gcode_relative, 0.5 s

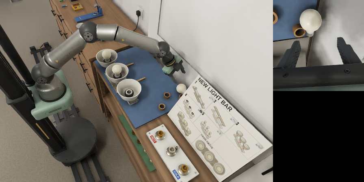R 725 -346 145, 44 -30 -85, 89 30 36, 68. Base. Camera 147 -887 953, 30 55 -78, 88 -47 1

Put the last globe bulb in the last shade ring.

G91 G1 X6.1 Y-3.2 Z-38.8
